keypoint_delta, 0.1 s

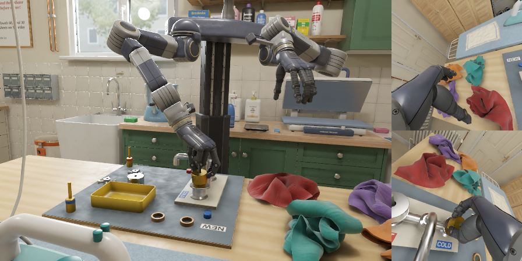R 24 258 743, 1 100 2, 88 0 -47, 25, tips 18 28 123, 24 63 124, 8 73 125, -10 43 56, -22 42 51. L 268 42 785, 0 100 0, -28 0 96, 96, tips 15 12 123, 21 -106 124, 4 -106 125, -13 -107 122, -28 -104 102. Base. Camera 352, 0 18 98, 100 -3 0

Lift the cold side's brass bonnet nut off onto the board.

R496497493513500489485499502t491510497i499499499m499492498r500500500l500500500 L499500498501501501501501501 B500500500
